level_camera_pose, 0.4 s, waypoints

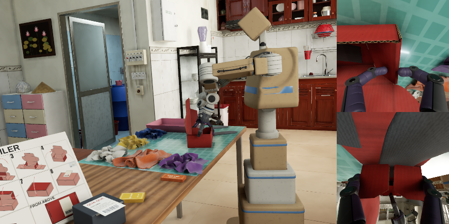R 186 453 1851, -14 67 -73, 98 0 -19, 126, tips 0 -79 144, 0 71 147. L 142 424 1661, -39 92 5, -16 -2 -99, 20, tips 0 18 121, 0 -19 129. Base. Camera 1287, -1 16 99, 100 7 0
R547613713486567427598500481126t500500500i500500500 L535606665461592505484498401020t500500500i500500500 B500500500

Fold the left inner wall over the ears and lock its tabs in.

R547613712487567427598500482117t500515505i500480505 L535607665461592507481500402030t500505509i500496501
